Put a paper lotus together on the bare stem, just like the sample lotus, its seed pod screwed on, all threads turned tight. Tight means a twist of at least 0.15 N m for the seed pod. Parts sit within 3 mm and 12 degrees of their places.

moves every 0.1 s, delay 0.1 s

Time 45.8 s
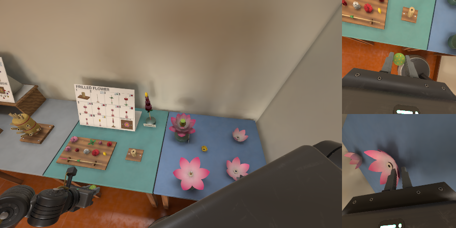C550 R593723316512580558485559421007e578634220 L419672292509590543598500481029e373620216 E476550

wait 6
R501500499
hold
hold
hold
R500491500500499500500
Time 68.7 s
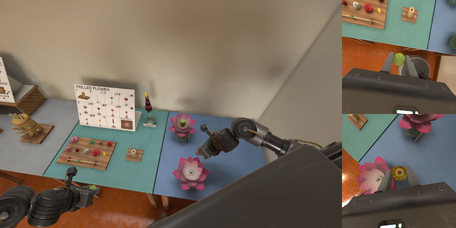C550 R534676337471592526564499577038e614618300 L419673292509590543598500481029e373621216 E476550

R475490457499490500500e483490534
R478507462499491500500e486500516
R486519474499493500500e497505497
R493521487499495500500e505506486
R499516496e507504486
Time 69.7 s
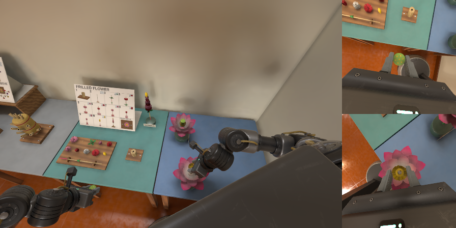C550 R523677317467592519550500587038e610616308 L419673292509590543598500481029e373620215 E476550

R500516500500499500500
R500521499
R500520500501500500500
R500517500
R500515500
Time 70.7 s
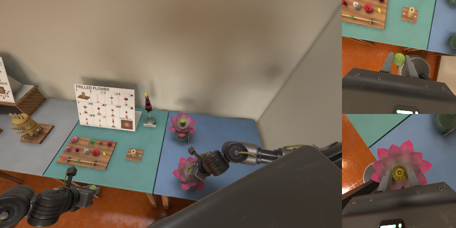C550 R523690317467592519549499587038e612620297 L419672292509590543598500481029e373620216 E476550

R499504500
hold
hold
hold
R500500500500500500510
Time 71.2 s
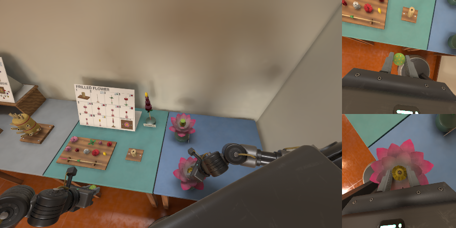C550 R523692317467592519549499587038e612621297 L419672292509590543598500481029e373620216 E476550

R500500500500500500506
hold
hold
R500495500
R500486500
R497475501
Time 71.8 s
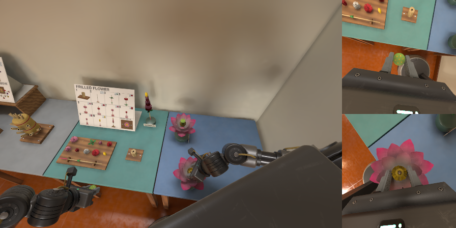C550 R523691317467592519549499587043e612621297 L419672292509590543598500481029e373620216 E476550

R492466505
R482468514500502500500
R469476525500503500500
R459485532500504500500e449499549
R455490535500504500500e448490551
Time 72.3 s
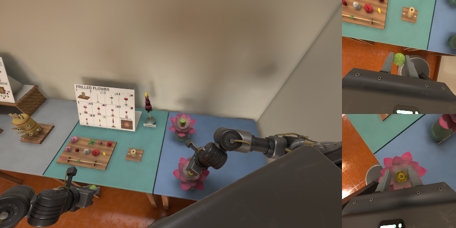C550 R517678322467592521551499586044e603619310 L419672292509590543598500481029e372620216 E476550

R455492535500504500500e451488544
R455493535500503501500e453487537
R455493534500503501500e454490529
R455493534501504501500
R455494534501504501500
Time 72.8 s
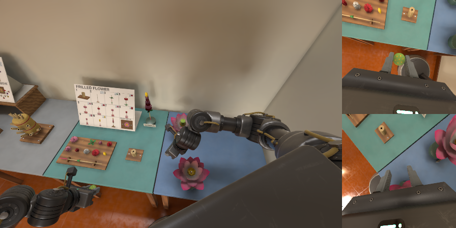C550 R495674339467592523556500583044e580614330 L419672292509590543598500481029e373620216 E476550

R455495535501504501500
R455495535500504501500
R455495534500504501500
R458495532501503501500
R462496529501503501500
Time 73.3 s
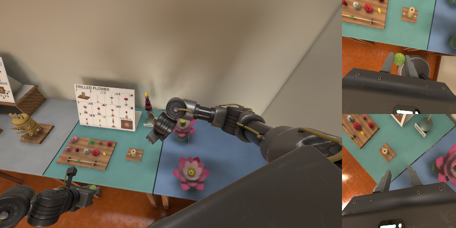C550 R473672355468591525562500579044e558612336 L419672292509590543598500481029e373620216 E476550

R469497523501503501500
R477497518
R486498511
R494499505
hold
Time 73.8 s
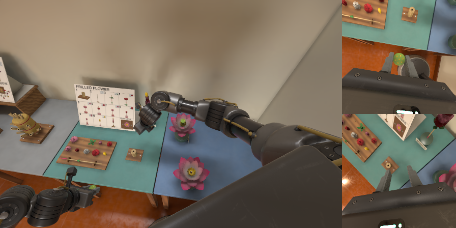C550 R460671366468591527564500576044e545607338 L419673292509590543598499481029e373620216 E476550

R500500500
hold
B500500499
B500500494
B500500484
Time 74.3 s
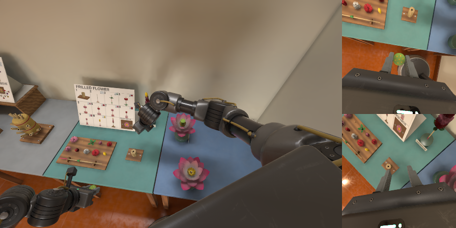C550 R459671366468591527564500576044e544607338 L419673292509590543598500481029e373620215 E476550

B500500471
R502500501500501500500 B500500460
R503500501 L502500501 B500500451
B500500441
L501500501 B500500434
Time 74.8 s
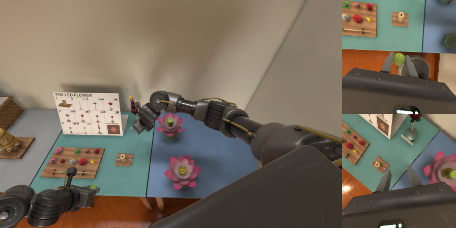C550 R459671366468591528565500576044e541607339 L419673292509590543598499481029e373620213 E476550

R501500500 B500500428
B500500423
B500500419
B500500418
B500500421
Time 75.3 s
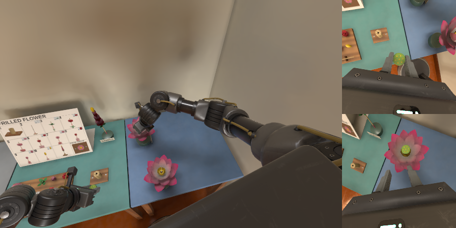C550 R459671366468591528565500576044e541607339 L419673292509590543598499481029e373621212 E476550

B500500424
R500499499 B500500428
B500500434
B500500440
B500500450
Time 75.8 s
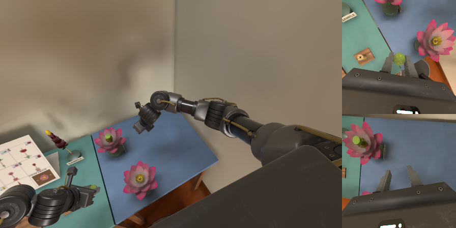C550 R459671366468591528565500576044e542607339 L419673292509590543598500481029e373621213 E476550

R499500500 B500500459
B500500471
R498500499 B500500483
R498499498 L499500498
hold
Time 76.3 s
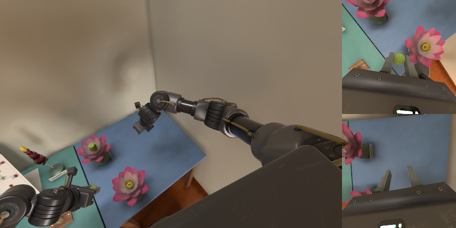C550 R459671366468591528565500576044e544607338 L419673292509590543598500481029e373621215 E476550

hold
R500500500
hold
hold
hold
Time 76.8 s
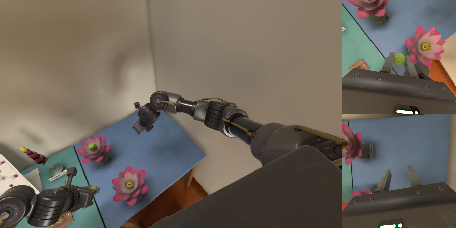C550 R459671366468591528565500576044e544607338 L419673292509590543598500481029e373621215 E476550

L508499503e500499510
L517497506500499500500e500497523
L530496511500498500500e504496540
L539496514500498500500e509495553
L546497516500498500500e515492565
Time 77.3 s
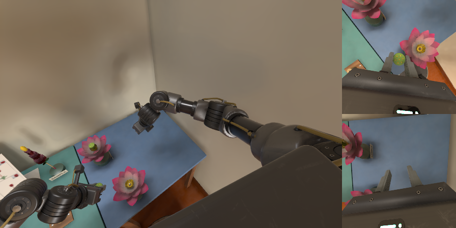C550 R459671366468591528565500576044e544608339 L427672295508590544598499483029e373620223 E476550

L548499516499497500500e520488571
L544502515499497500500e523487565
L537506513e523488552
L526510509500498500500e515492532
L516512505e508494518
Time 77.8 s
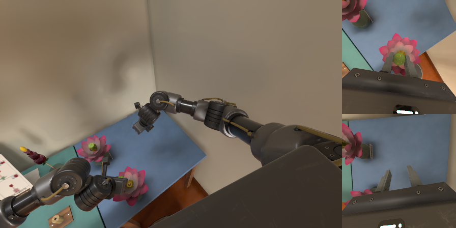C550 R459671366468591528565500576044e544607338 L447673302506590543599500486029e382615252 E476550

L507508502e502497506
hold
L500500500
hold
hold
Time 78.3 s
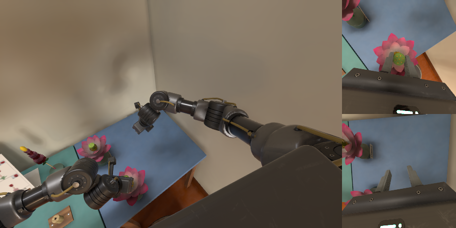C550 R459671366468591528565500576044e544607338 L450676303506590544599499488029e384614257 E476550

hold
L500508500
L500516500
L500521500
L500519499
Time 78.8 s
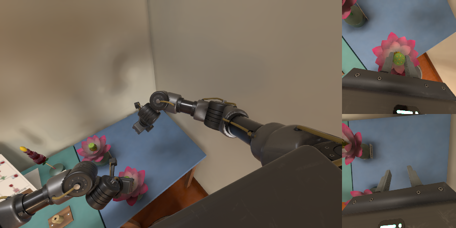C550 R459671366468591528565500576044e544607338 L450680303506590543599500488029e384615255 E476550

L500515500
L500512499
L500509500500500500500
L500508500
L501506500
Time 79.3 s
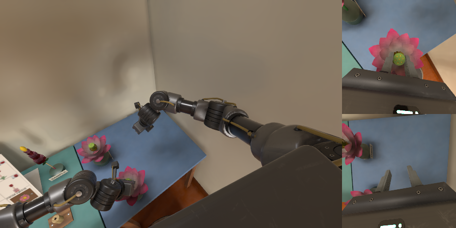C550 R459671366468591528565500576044e544607338 L450686303506590543599500488029e383617250 E476550

L500504500
L500502500
hold
hold
L500501500500500500510
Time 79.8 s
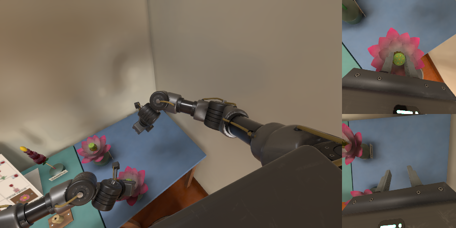C550 R459671366468591528565500576044e544607338 L450687303506590543599500488029e383618250 E476550

hold
hold
hold
L501500500499500500500
L501500499494500500500
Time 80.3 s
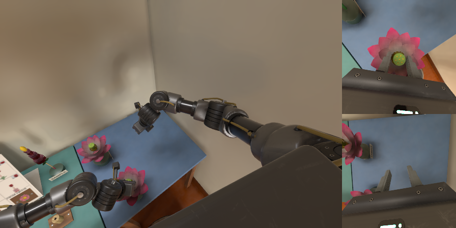C550 R459671366468591528565500576044e544607338 L450688303506590543599500488039e383618250 E476550

L501500499488500501500
L500500499484500502500e522493534
L500500499483500503500e521484542
L499500499482500503500e519477543
L499499498482500503500e518476540
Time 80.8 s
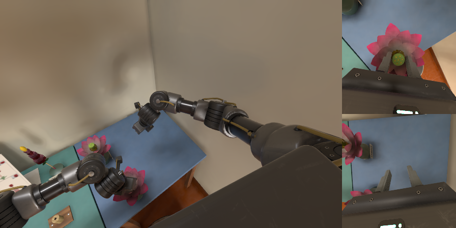C550 R459671366468591528565500576044e544607338 L450688303504597524599499487039e390615260 E476550

L498498497482500503500e518475537
L499498497483497503500e517476533
L499498499489479501500e511473529
L500499500495460500500e504470525
L500500500499449500500e500469521
